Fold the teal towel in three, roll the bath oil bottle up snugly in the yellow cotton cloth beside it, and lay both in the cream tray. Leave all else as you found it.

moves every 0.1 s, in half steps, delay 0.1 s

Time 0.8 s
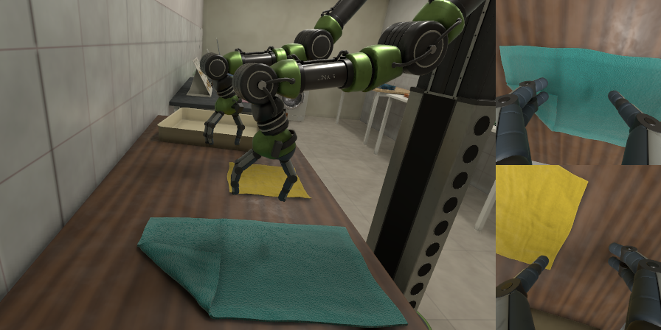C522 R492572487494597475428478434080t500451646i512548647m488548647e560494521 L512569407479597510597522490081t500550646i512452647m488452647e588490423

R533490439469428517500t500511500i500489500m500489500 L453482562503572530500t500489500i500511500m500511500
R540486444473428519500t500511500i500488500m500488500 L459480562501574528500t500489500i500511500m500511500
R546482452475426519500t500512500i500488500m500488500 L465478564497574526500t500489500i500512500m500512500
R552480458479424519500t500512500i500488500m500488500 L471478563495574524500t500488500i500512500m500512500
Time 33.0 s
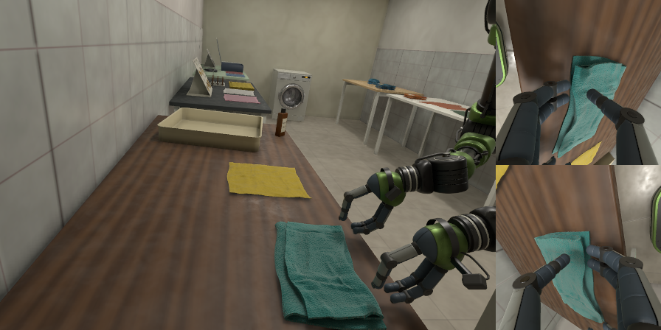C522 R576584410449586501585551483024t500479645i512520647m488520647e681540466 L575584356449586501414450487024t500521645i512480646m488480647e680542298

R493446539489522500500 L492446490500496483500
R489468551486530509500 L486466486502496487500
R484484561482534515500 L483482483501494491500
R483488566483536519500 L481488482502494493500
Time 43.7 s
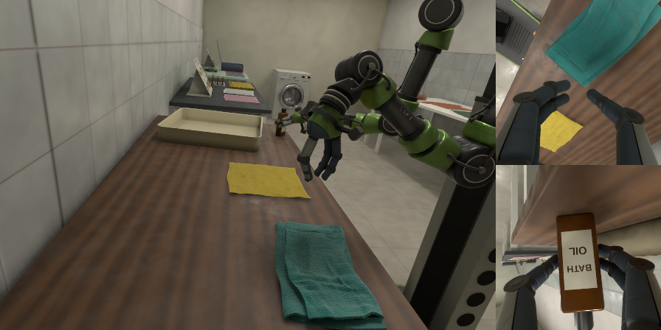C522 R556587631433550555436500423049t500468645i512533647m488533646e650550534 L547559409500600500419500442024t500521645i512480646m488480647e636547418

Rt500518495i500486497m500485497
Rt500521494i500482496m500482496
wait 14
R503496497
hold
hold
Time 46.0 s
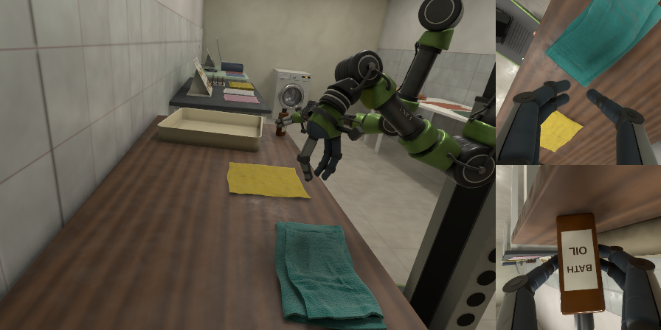C522 R556584630433550555436500423046t500469644i512532646m488532646e650550534 L547559409500600500419500442024t500521645i512480646m488480647e636547418

R504428499
R504412499
R503406497
R501406496501498497500
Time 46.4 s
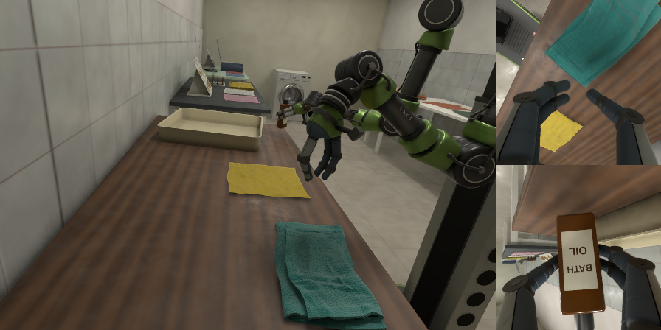C522 R556570630433550555436500423046t500469644i512532646m488532646e650550534 L547559409500600500419500442024t500521645i512480646m488480647e636547418

R498412488503496497500
R494430470506490492500
R491452448508484485500
R488474426511478477500
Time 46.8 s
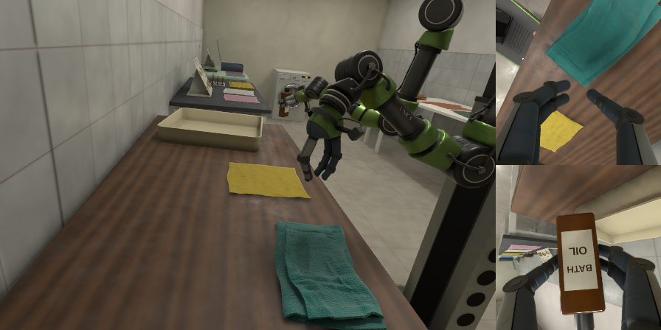C522 R554559625433553552442506419046t500469644i512532646m488532646e650550533 L547559409500600500419500442024t500521645i512480646m488480647e636547418

R483488413514472474500
R483498405516468471500
R480500403515468470500
R479500401515468470500
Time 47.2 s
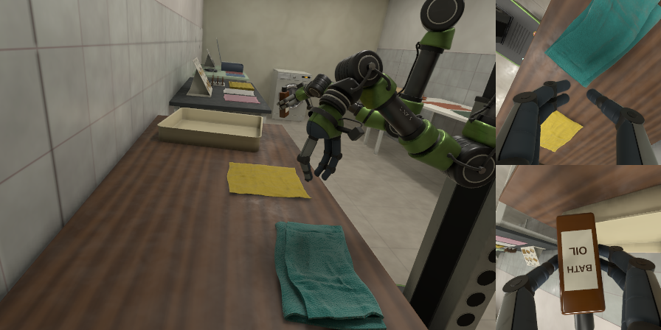C522 R551558610434559546457521412046t500469644i512532646m488532646e655551530 L547559409500600500419500442024t500521645i512480646m488480647e636547418

R479500401515468470500
R479502401515468470500
R480500403515468470500
R480500403515468470500
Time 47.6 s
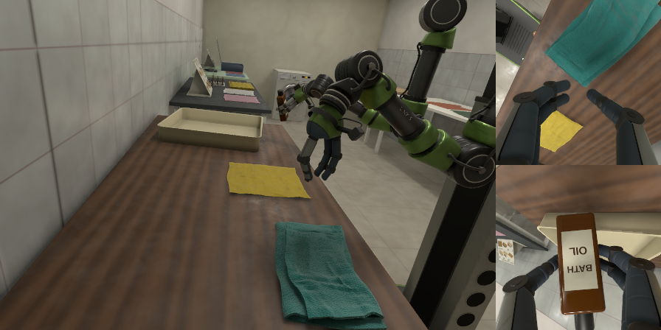C522 R547559593438568540480536409046t500469644i512532646m488532646e657551528 L547559409500600500419500442024t500521645i512480646m488480647e636547418

R479500401515468470500
R479500401515468470500
R479500401513468470500
R480500403513468470500
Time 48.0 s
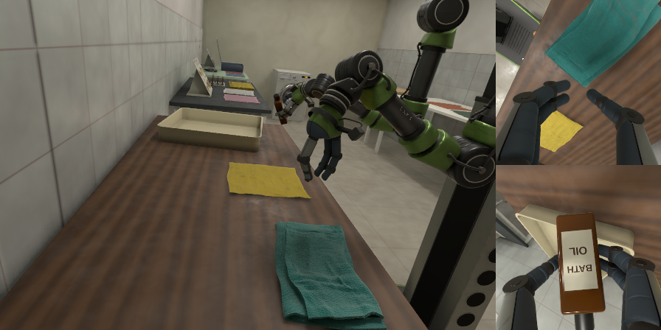C522 R543560575444575536505546411046t500469644i512532646m488532646e657551528 L547559409500600500419500442024t500521645i512480646m488480647e636547418

R479500401513468470500
R479500401515468470500
R477500402515468470500
R479502401515468470500
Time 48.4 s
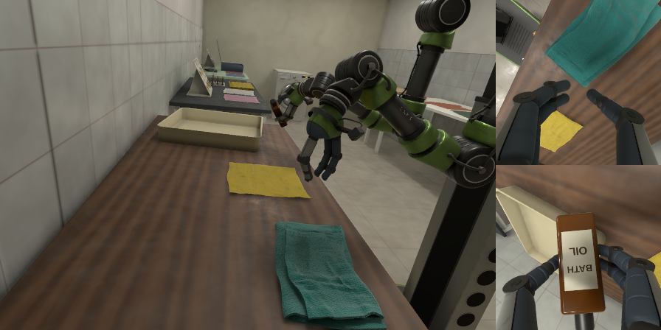C522 R539561556454582533534551421046t500469644i512532646m488532646e654551528 L547559409500600500419500442024t500521645i512480646m488480647e636547418

R479502401513468470500
R479500401513468470500
R477500402513468470500
R479500401515468470500
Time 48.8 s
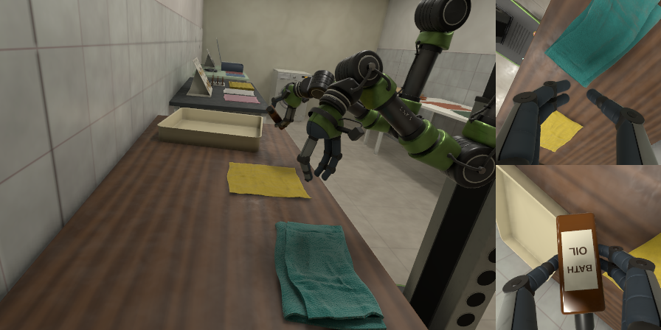C522 R535561539463587532557549434046t500469644i512532646m488532646e647550525 L547559409500600500419500442024t500521645i512480646m488480647e636547418

R479500401515468470500
R479500401515468470500
R479502401513468468500
R479502401513468468500
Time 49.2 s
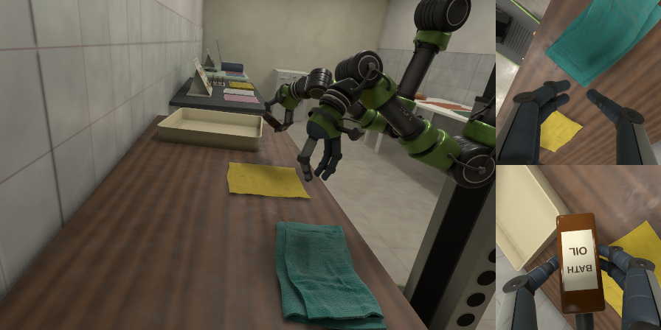C522 R531562521474590535577541451046t500469644i512532646m488532646e638548521 L547559409500600500419500442024t500521645i512480646m488480647e636547418

R479502401513468470500
R479500401515468470500
R477502402515468470500
R478504404515468470500
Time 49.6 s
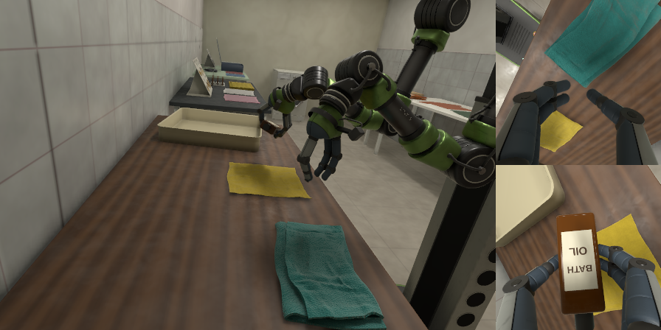C522 R527563504484591539591528471046t500469644i512532646m488532646e628545513 L547559408500600500419500442024t500521645i512480646m488480647e637547418

R480508410513470470500
R486524427512472473500
R490542446511476475500
R496566470508478480500
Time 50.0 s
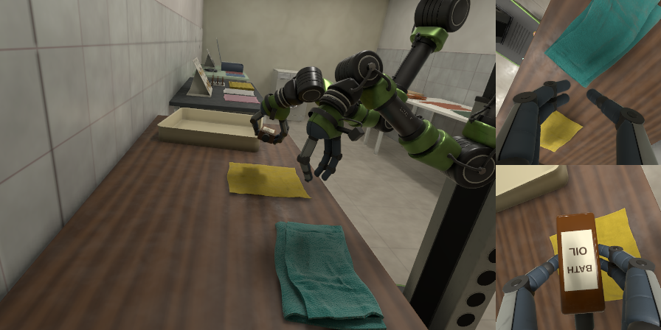C522 R525568492493589545598514489046t500469644i512532646m488532646e620540506 L547559408500600500419500442024t500521645i512480646m488480647e637547418

R500580487509480482500
R501588497507480483500
R502588499507482483500
R500582500506486487500
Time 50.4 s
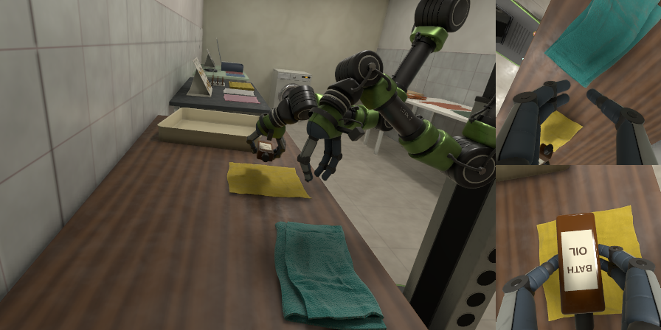C522 R525582491496587548600505499046t500469644i512532646m488532646e620540506 L547559408500600500419500442024t500521645i512480646m488480647e637547418

R502570499503490491500t500519495
R503556501503494495500
R503542501
R503528501500498500500
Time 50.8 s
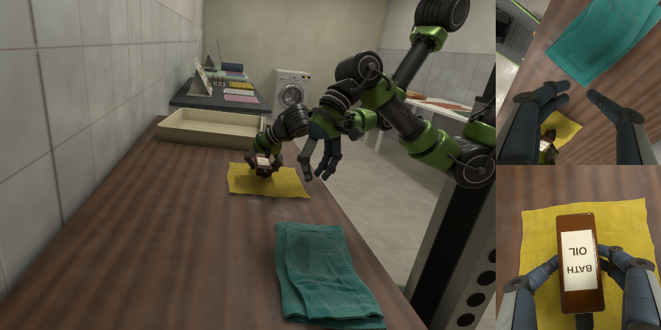C522 R524593491498586550600500504046t500469644i512532646m488532646e619539505 L547559408500600500419500442024t500521645i512480646m488480647e637547418

R502516499
R503508501
hold
hold
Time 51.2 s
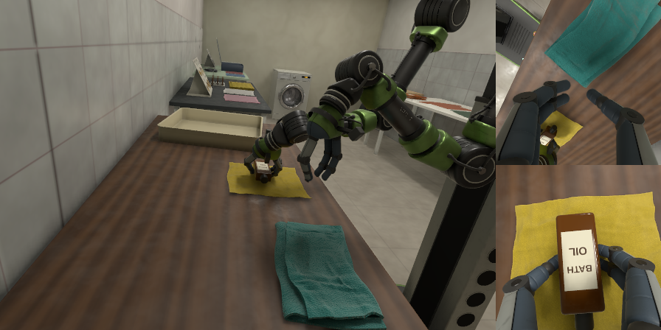C522 R524596491498586550600500505046t500469644i512532646m488532646e619539505 L547559408500600500419500442024t500521645i512480646m488480647e637547418

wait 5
R501498502
hold
hold
R503496501
hold
Rt500510498i500491498m500491498
Rt500499500i500499500m500499500
R503496501t500499500i500502500m500502500
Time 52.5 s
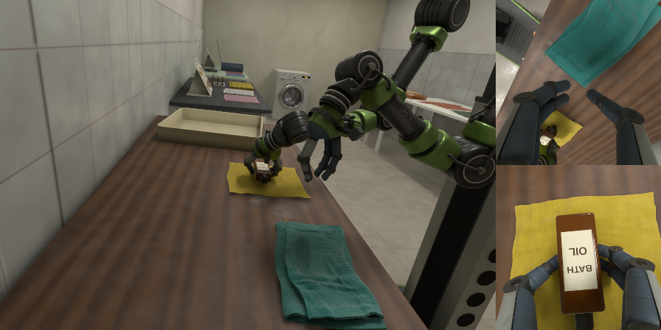C522 R524596491498587550600500505047t500468645i512532646m488532646e619539506 L547559408500600500419500442024t500521645i512480646m488480647e637547418

R503494501t500498500i500503500m500503500
R503490501t500497500i500504500m500504500
R503486501t500492500i500507500m500507500
R503476501m500506500
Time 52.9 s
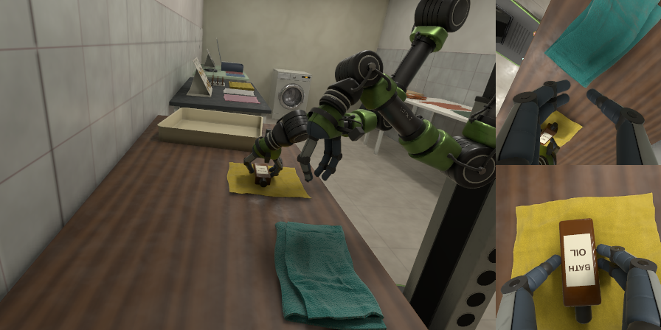C522 R524595491498587550600500505054t500465645i512536646m488536646e619539506 L547559408500600500419500442024t500521645i512480646m488480647e637547418

R503462501
R503452501
R500446500t500499500
R501450502t500499501
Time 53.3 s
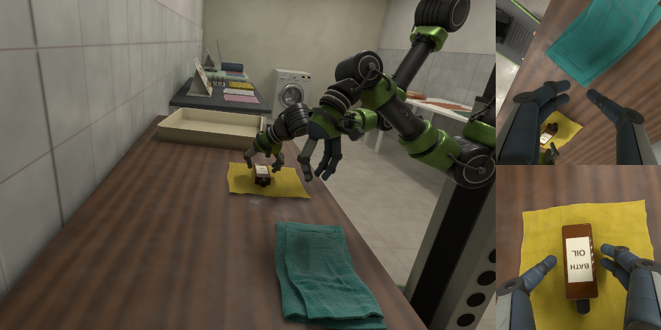C522 R525588491498587550600500505065t500459645i512541646m488541646e619540506 L547559408500600500419500442024t500521645i512480646m488480647e637547418

R501460502
R503476501
hold
hold
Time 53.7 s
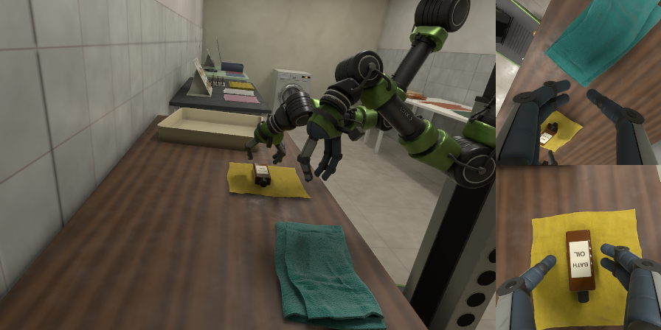C522 R524583491498587550600500505066t500458646i512541646m488541646e619539506 L547559408500600500419500442024t500521645i512480646m488480647e637547418

hold
R511496501496504501500t500504500i500496501m500496501 L509502508500498500500t500503500i500497500m500497500
R524496502494510502500t500512500i500488501m500488501 L516506516500496500500
R544494504489520504500t500512500i500488500m500488500 L529512528500492500500m500498500
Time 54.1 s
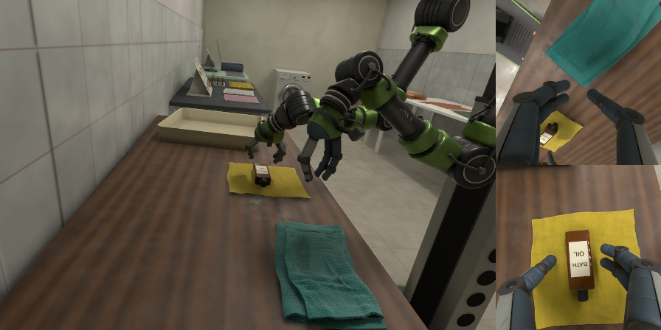C522 R527582491499588548600501501053t500464646i512535647m488534647e620540506 L549560410500600500420500440029t500524645i512478646m488477647e638547418

R561492507485528505500t500512500i500488500m500488500 L541518541500490500500
R576492506482536508500t500503499i500497499m500497499 L548524549500486500500
R582492506480538509500t500509497i500492498m500492498 L554526554500486500500
R583492508478540510500t500502500i500498500m500498500 L555526555500484500500
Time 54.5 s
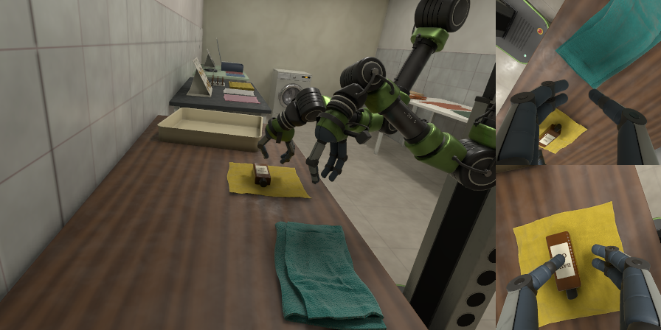C522 R538581491503592539598504483038t500472645i512527646m488527646e628544510 L556564417500600500424500435030t500524645i512477646m488477647e645549420

R583492508477540508500t500508498i500494499m500494499 L555526555502484499500
R583492508477540508500t500500501i500499501m500499501 L553526556502484499500
R584492505479540507500t500504499i500496499m500496499 L555528555501486497500
R584490505479540507500t500511497i500491498m500491498 L555528555501486497500
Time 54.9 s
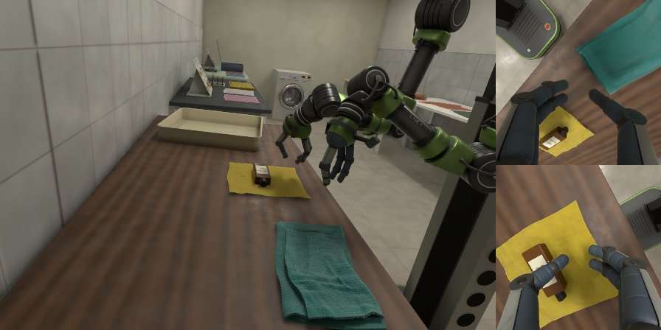C522 R554580492505597523590505456028t500478644i512522646m488522646e637548515 L566569428500600501431501427030t500524645i512477646m488477647e653550420

R587490507479540507500t500501500i500498500m500499500 L555526555501486497500
R585492507477540508500t500505499i500495499m500495499 L554526554500484500500
R585492507479540507500t500493503i500505502m500505502 L554526554500484500500
R582492506479538507500 L551526552500486500500
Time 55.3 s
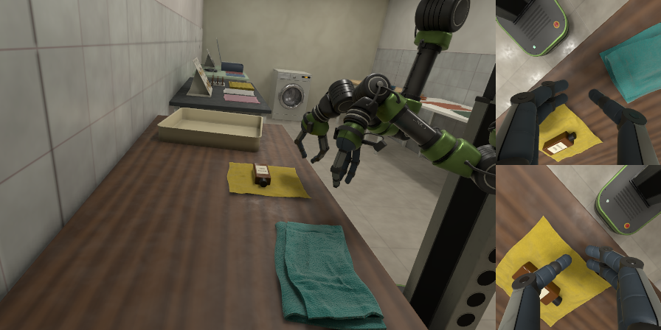C522 R567579493504599510578503438020t500482644i512518645m488518645e648550521 L574574436500600501437501422030t500524645i512477646m488477647e659551419

R578492505481536506500 L548524549502486499500
R561496505485528505500 L539520540501490497500
R544496504489520504500 L529514528502492499500
R523498501
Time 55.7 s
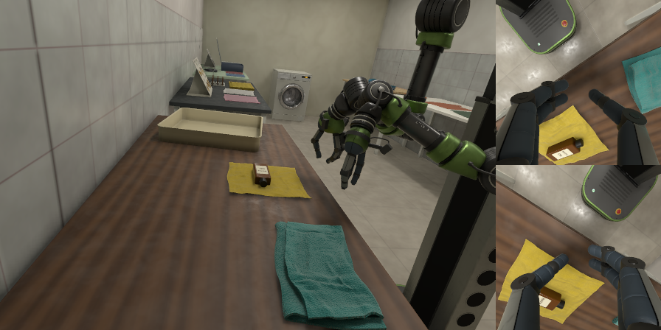C522 R578578494501600499565499424029t500476646i512523647m488523647e656551526 L581577444501600501443501418030t500524645i512477646m488477647e662551418

L506502506
L503500501
hold
hold
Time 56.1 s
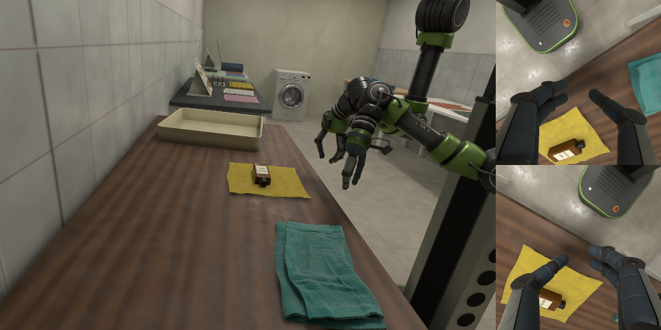C522 R579578494501600498564498423029t500476646i512523647m488523647e657551527 L582578445501600502444502417030t500524645i512477646m488477647e662551418

R503498501
hold
L504498499
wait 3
B501500500
B507495500
B518485499
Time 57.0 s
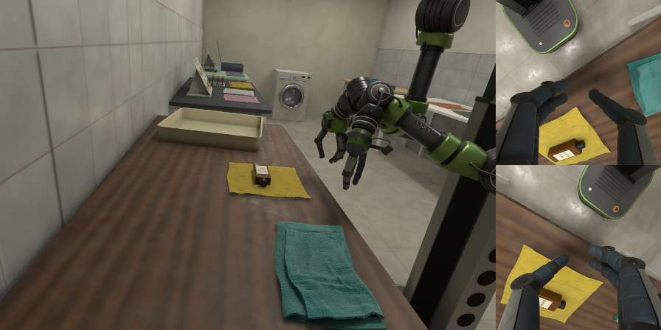C522 R579577494501600499564498423029t500476646i512523647m488523647e656551527 L582578445500600502444502417030t500524645i512477646m488477647e661551419

B530475499
B538469499
B541467498
B537469498
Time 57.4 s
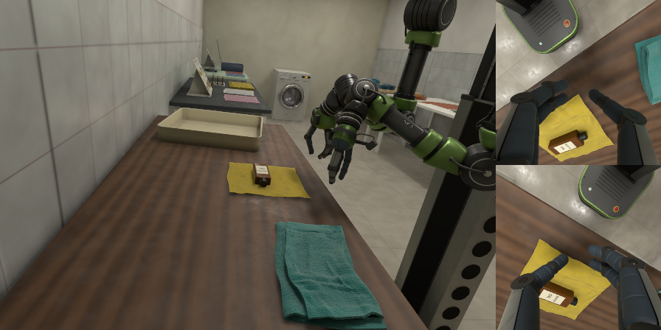C522 R563578507501600498564498423029t500476646i512523647m488523647e641551539 L565578457501600501443502418030t500524645i512477646m488477647e645551430

B528477499
L511496494 B515488500
hold
hold
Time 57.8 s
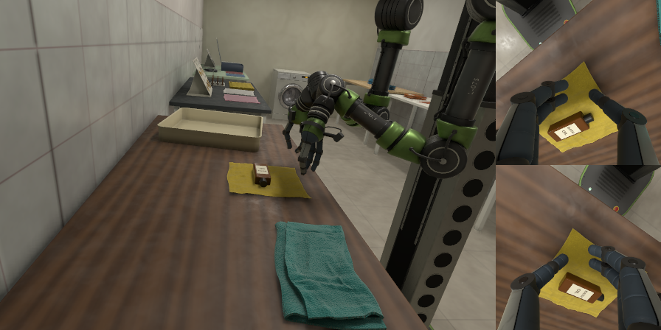C522 R554578513501600498564498423030t500476646i512523647m488523647e633551546 L557578464501600501443502418030t500524645i512477646m488477647e638551436

L505498496500500500500
hold
hold
hold
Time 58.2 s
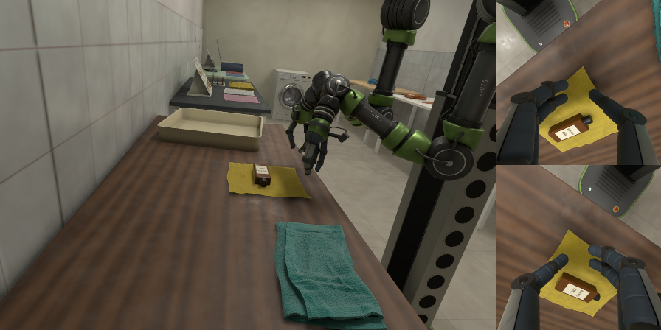C522 R556577512501600499564498423030t500476646i512523647m488523647e633551545 L558578463501600501443502418030t500524645i512477646m488477647e637551436

hold
hold
hold
hold
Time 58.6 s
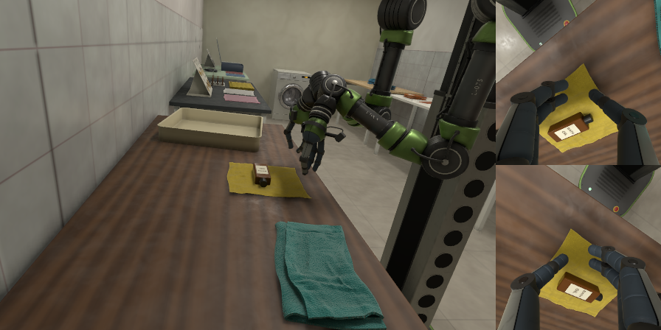C522 R555578512501600498564498423030t500476646i512523647m488523647e633551545 L558578463501600501443502418030t500524645i512477646m488477647e637551436

hold
hold
R500510500 L501510502
R502522499 L503522501
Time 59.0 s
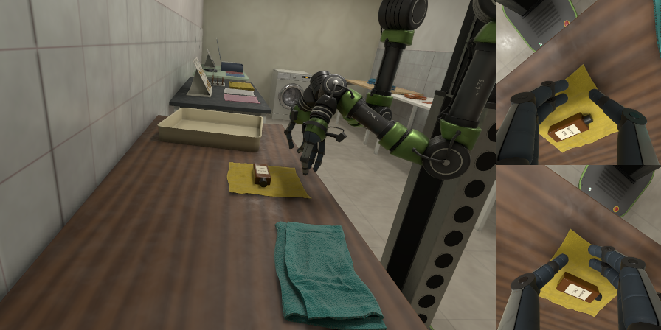C522 R555578512501600498564498423030t500476646i512523647m488523647e633551545 L557578463501600501443502418030t500524645i512477646m488477647e637551436

R502544499 L503544503500498500500
R500562500500498500500 L501562504
R499574503 L502574506
R499576503 L501574504500498500500
